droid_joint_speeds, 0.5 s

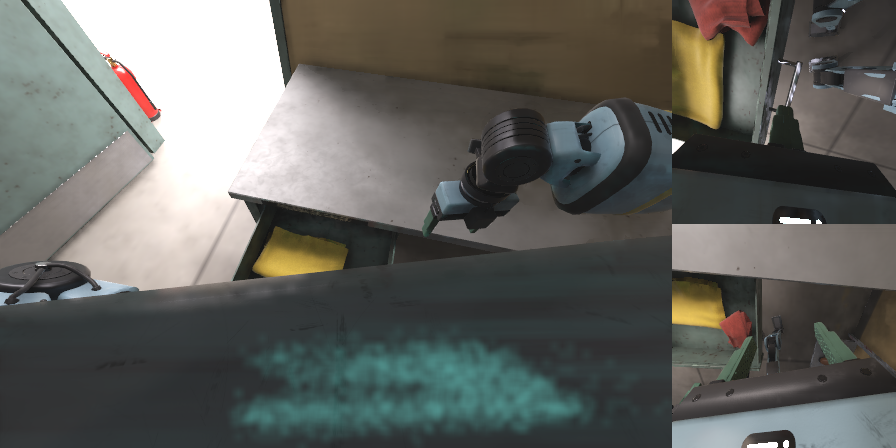R joints 89 62 -84 132 77 -89 72, 348 -256 940, 1 -1 -100, -3 -100 1, 81. L joints 67 30 -110 141 29 -96 5, 173 95 809, 14 -5 -99, -93 33 -15, 0. Torso joints 476. Base. Camera 131 -7 1380, 49 -6 -87, -11 -99 0

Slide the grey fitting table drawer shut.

[0.01, 0.08, 0.03, -0.06, 0.04, 0.02, -0.18, 0.26, -0.24, 0.04, -0.28, -0.32, -0.43, 0.29, 0.01, 1.00, 0.000, 0.000, 0.000, 0.000]
